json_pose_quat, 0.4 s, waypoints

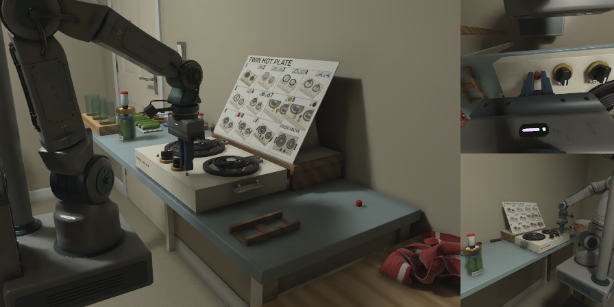R 303 -38 96, -1 0 -100, -4 100 0, 14. Base. Camera -83 -899 412, 49 82 -29, 86 -51 0
{"arm": {"position": [0.303, -0.038, 0.096], "rotation": [0.003, 0.019, -1.000, 0.001], "gripper": 0.014}, "base": [0.000, 0.000, 0.000]}

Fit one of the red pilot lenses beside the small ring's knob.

{"arm": {"position": [0.304, -0.038, 0.086], "gripper": 0.000}}
